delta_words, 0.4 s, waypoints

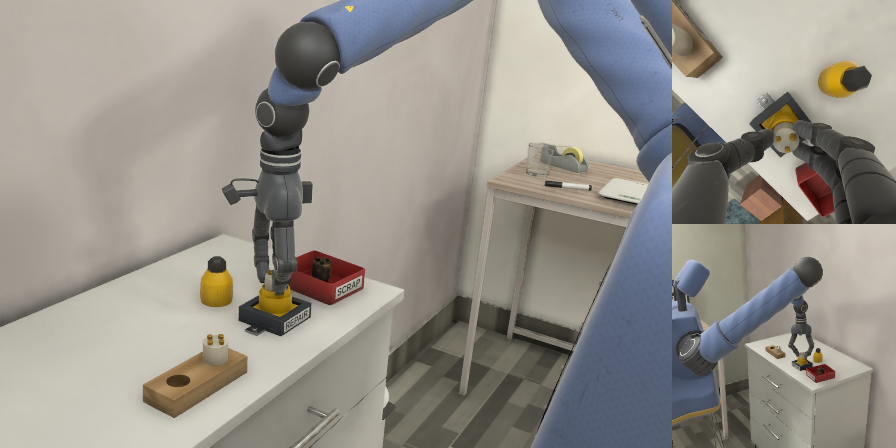R -62 475 1058, 0 100 4, -29 -4 96, 22, tips 0 -23 175, 15 21 178, -15 22 177. Base. Camera 553, 2 34 94, 100 -7 0

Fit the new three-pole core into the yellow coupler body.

R right 0 open 1t500498500i500502500m500502500 B500500500
